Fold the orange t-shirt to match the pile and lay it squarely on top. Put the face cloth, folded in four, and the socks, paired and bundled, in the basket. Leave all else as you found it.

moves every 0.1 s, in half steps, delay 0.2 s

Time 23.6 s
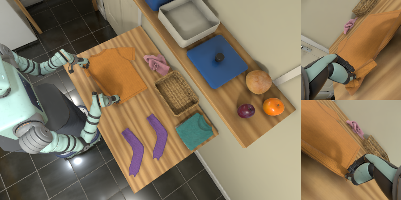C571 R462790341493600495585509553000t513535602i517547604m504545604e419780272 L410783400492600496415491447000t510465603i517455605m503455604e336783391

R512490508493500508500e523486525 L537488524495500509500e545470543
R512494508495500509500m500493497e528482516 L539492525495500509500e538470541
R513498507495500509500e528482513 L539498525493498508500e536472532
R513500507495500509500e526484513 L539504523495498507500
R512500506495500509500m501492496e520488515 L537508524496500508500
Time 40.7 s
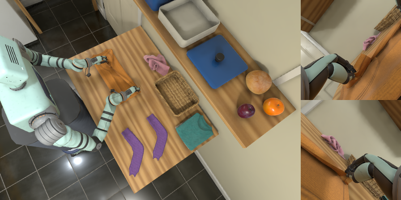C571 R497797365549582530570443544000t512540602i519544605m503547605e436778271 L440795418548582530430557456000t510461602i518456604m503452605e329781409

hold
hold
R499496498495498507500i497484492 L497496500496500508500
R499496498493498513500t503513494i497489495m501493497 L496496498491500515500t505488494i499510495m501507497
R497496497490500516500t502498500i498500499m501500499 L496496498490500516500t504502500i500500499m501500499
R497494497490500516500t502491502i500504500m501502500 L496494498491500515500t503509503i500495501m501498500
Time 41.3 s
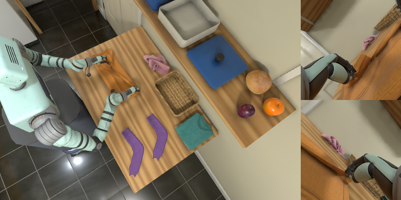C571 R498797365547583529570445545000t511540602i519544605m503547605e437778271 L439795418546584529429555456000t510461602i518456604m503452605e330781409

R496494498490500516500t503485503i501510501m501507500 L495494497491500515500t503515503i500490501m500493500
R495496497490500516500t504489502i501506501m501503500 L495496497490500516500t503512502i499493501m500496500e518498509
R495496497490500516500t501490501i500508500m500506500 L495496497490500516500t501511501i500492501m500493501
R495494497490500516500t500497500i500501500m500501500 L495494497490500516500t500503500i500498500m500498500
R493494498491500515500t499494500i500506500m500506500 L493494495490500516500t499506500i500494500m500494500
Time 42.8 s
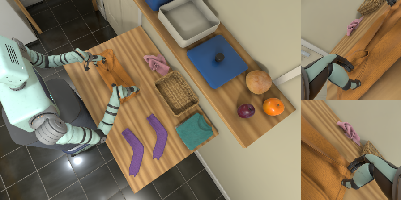C571 R490797360500600500584500554031t512518605i518561605m504561605e443775282 L430795412500600500415501447035t513485604i518437605m503437605e343783404

R474484487497488503500t500498500i500502500m500502500 L493486501498512504500t500501500i500499500m500499500
R474474490502484499500 L494476502503516497500
R475466494505484496500t500498500m500502500 L495468504504516492500i500499500
R479460496505484493500i500501500e509496485 L495464504502516493500t500501500
R482458497505486493500i500501500 L497462505502514493500t500501500i500499500m500499500
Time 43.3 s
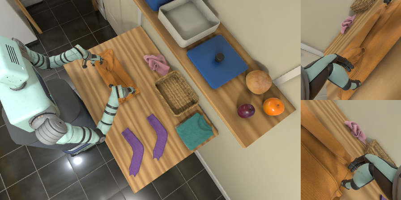C571 R483793357493600495578509561035t512516605i518563605m504563605e441776281 L426792412492600496411491456037t513485604i518436605m503436605e344783404

R482460499503488495500m500501500 L498462504502512493500
R482460499503488495500t501499500i500501500m500501500 L498462504503510495500t500501500
R483458501505488496500m500501500 L499462506503510495500
R484460500503490497500 L501464504502510496500
R490474498t500499500 L500476503500506497500
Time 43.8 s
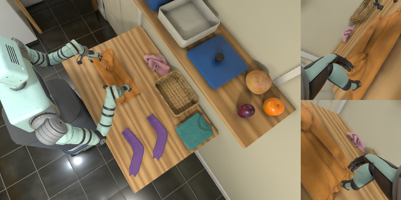C571 R478784356499600498571502570037t512514605i518564605m504565605e443776279 L426783413497600499406497466039t512486604i518435605m503435605e345782407

R496490498
hold
hold
R470498527500490500500 L506498513500512500500
R443498554500480500500 L514498527500524500500
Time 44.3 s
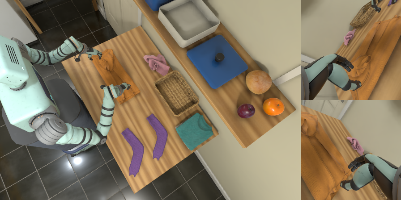C571 R476778357500600500568500573039t513513605i518565605m504565605e444775280 L426778414500600500404500471039t512486604i518435605m503435605e347781409

R436498564500476500500 L516498533500528500500
R433498564500474500500 L518498535502526499500
R434498561502474499500 L518498532502528499500
R435500560503474500500t500501500 L517498530500530500500m500501500
R435498563501472502500e511484540 L517498530499530498500
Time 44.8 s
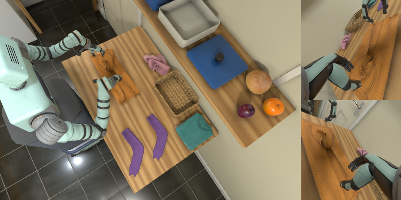C571 R462779371500600499552500585039t513513605i518565605m504565605e443775289 L430779422500600500400500492039t512487604i518435605m503435605e348777417

R436500561501472502500m500499500e523476538 L517498530500530497500t500499500i500501500
R438502560501472502500e530470537 L517502527500532500500
R441502560501470502500i500499500e533464540 L517502527500532500500
R446500557501468502500e534458539 L516502523502534499500
R450502553503468500500e527460540 L515502522502534499500
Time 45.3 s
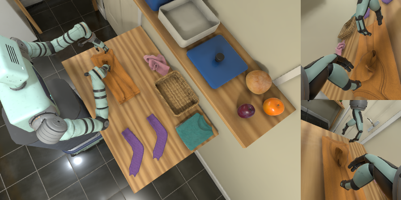C571 R443780391500600499525501597038t513514605i518565605m504564605e448768303 L436780431500600500403500526038t513486604i518436605m503436605e352771426

R455504552503470500500e525458541 L514502517500532500500
R456504554501468502500e526450546 L515504516500532500500
R460508555501468502500e516454549 L515510516500532500500
R460514555501468502500e495470551 L514514514502530499500
R459520554501466502500 L514518514502530499500
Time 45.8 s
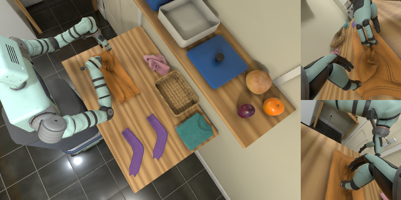C571 R431782405501600499498501600037t513514605i518564605m504564605e454758313 L440782436500600500415500552038t513486604i518436605m503436605e358767429

R462522551501466502500 L513524513501530502500
R466528548501466502500 L510528510501530502500
R470530542504466502500 L509530508502530499500
R474534534504466502500e472484538 L509534505502530499500
R479532528503468500500e478476536 L507532502500528500500
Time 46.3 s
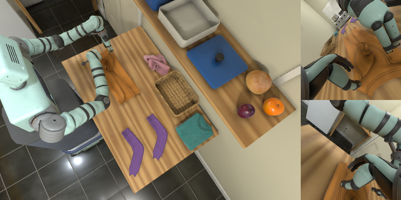C571 R421790420500600499466501594037t513514605i518564605m504564605e448752327 L444789441500600500434500575038t513486604i518436605m503436605e366762431

R490518516503482500500e486484524 L502518499500516500500
hold
L497496497503500500500
R499496496500500500500
hold
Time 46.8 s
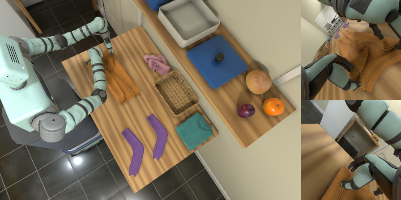C571 R417795425500600500450500587037t513514605i518564605m504564605e443749334 L445795442500600500447500585038t513486604i518436605m503436605e371760430

L499498498500500500500
hold
R500502497 L500502497
R497510497 L503512497
R497514497 L503518500
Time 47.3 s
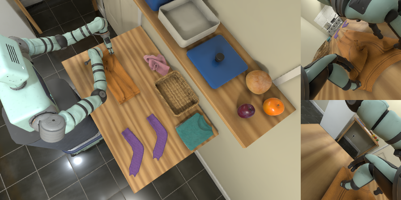C571 R417796425500600500450500587037t513514605i518564605m504564605e443749334 L445796442500600500447500585038t513486604i518436605m503436605e371760430

R497514497 L503516500
R499512498 L502508499
R499506498 L499498498
R500502497 L499496498
L499498498
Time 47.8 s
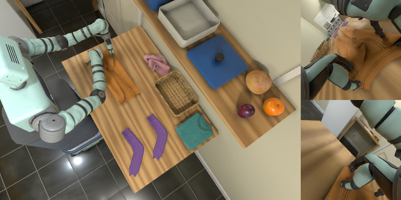C571 R417800425500600500450500587037t513514605i518564605m504564605e441750334 L446799442500600500447500585037t513486604i518436605m504436605e373760429

L499500498
L499500498
R500500497 L499500498
hold
R499500498
L499502498
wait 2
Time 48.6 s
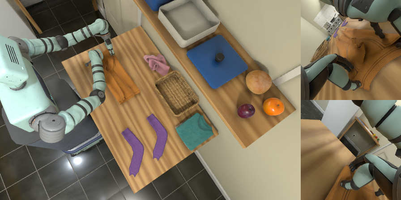C571 R417800425500600500450500587037t513514605i518564605m504564605e441750334 L446800442500600500447500585038t513486604i518436605m504436605e373760429

hold
R500502497
hold
Rt499501499 Lm500499501
Rt500503500i500498500m500498500 L500502497t500497500i500502500m500502501
R499500496t500508499i499494499m500497499 Lt501491499i500506499m500502500
R501500494t501518497i499489498m500494499 L502502496t501481496i500513497m500506499
R502502493t503528492i499483496m500491498 L502502496t502472491i499519495m500510498
Rt503526491i500484495m500490498 L501500494t502476491i499517495m500510498
R502498496t502519493i500487496m500491498 L501500494i499511497m500508499
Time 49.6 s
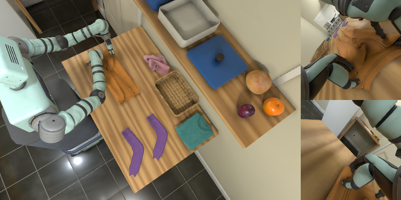C571 R417801424500600500450500587026t512521604i517558605m504561605e442750334 L446800442500600500447500585024t513477603i518442604m504439604e373760429

R502498493t501511496m500493499 L501500494t501497500i500505499
R501500492t501510496 L499500493t499516506i501492503m500495503
R501500492t501509497i499489497m500496500 L501500492t499514506i501494503m500497503
R502500493t501508497 L502500493t499509504m500496503
R502502493t501511496i500488496m500495499 L502502493t500496500i500502500m500499502
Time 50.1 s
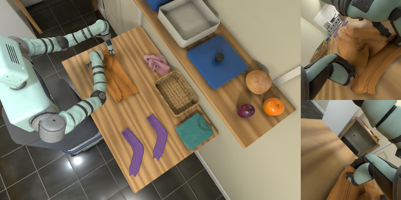C571 R418801423500600500450500587001t514537600i518550603m503551603e442751332 L447800441500600500447500585000t514463600i517452603m504449602e373761428

R504504492t502514494i500486495m500494498 L502504493t502483494i500509497m500503500
R504502492t502516493i500485494m501494498 L502504493t503475489i499514494m500506499
R504502492t502518491i499483493m501493497 L502502493t503478489i499513494m500505499
R504504492 L502500493t503484492
Rt502519491i498482493m500492497 L502500493i500512495m500503500
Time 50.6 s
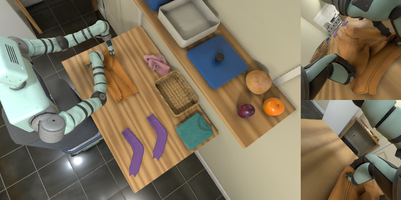C571 R418801422500600501450499587000t514536601i518550604m503549604e443752331 L447801440500600500447500585000t513460600i517455603m504453602e373761428

R499498498500500500500 L499498498t501510505i501495503m500496504
Ri497482492 Lt501506505i500498503m500499504
Rt501520490m500493497 L499498498i499500502m500500503
Ri496482492 Lt500499502i500503501m500502502
Ri500481491 Lt500496500i500505500m500503501
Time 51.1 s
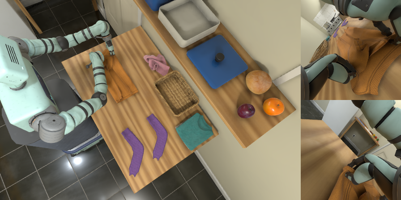C571 R418801422500600501450499587000t514537601i521548605m504547603e444752331 L448800439500600500447500585000t512463603i518454605m504455603e374761428

Ri501480491m501493497 Li500506499m500504501
Li500507498m500504500
Lt501491497i500505498m500501499
Lt503479493i498512495m500504498
R500500497 Lt505469486i497518491m500507496
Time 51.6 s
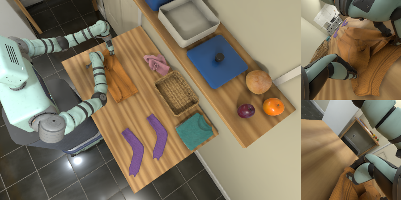C571 R418801422500600501450499587000t512538601i516549605m503546603e444752331 L448800439500600500447500585000t512464605i518457606m504459605e374761428

L499502498t506467483i498520490m500508496
Lt507467483
hold
hold
L497490500499500498500t506474486
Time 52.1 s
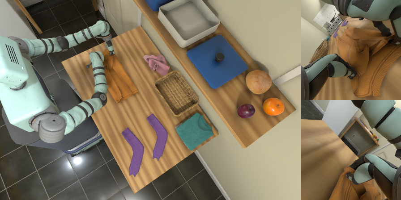C571 R418801422500600501450499587000t512538602i516549605m503546604e444752331 L448800439500600500447500585000t511457603i518460605m502461603e374761427

L496482501496500498500t505481490i498514493m502504498
L497482503496500498500t502500499i499502498m501498500
L497486503496500498500t502505501i500499500m501498501
L496490501t502510501i500492501m500493501
L497494500499500498500t502509501i500496500m500496501
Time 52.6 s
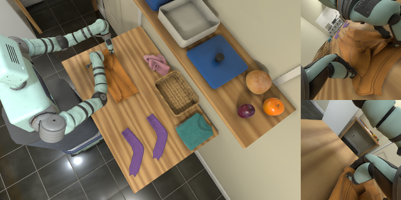C571 R418801422500600501450499587000t512538602i516549605m503546603e444752331 L447798440502600498447503585000t511457603i518459605m503459604e373760428

L496498501499500498500t501514502i500491501m500491501
L496498501497500500500t501511502i500496501m500496502
L497496503t501514502i501492501m500491501
L495496504499500498500t500505500i500497500m500497500
L494498502t500508501i499493500m500493500
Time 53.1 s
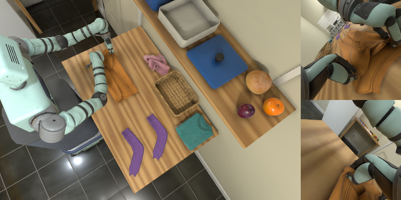C571 R418801422500600501450499587000t512538602i516549605m503546604e444752331 L446797441502600495447505585004t512468604i518452606m503452605e372760429

L494498502499500498500t501502500i499498500m500498500
L495498504t501507500i500494500m500493500
L495498504497500500500t500502500i500499500m500498500
L494498505t500507500i500494500m500494500
L494498505499500498500t500510500i500490500m500490500
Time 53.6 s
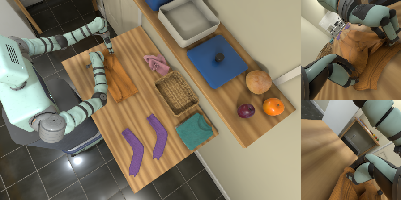C571 R418801422500600501450499587000t512538602i516549605m503546604e444752331 L445797442504600494447507584020t513477604i518445606m503444605e372760430

Lt500510500i500489500m500490500
Lt500507500
hold
hold
hold
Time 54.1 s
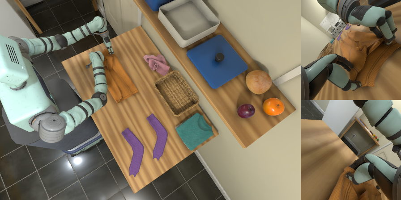C571 R418801422500600501450499587000t512538602i516549605m503546604e444752331 L445798443504600493447508584042t513488604i518433606m503433605e371760430

hold
hold
L500496497
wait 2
L499498496
L499506496
L500514497
L500516497
L499514498
L497512497
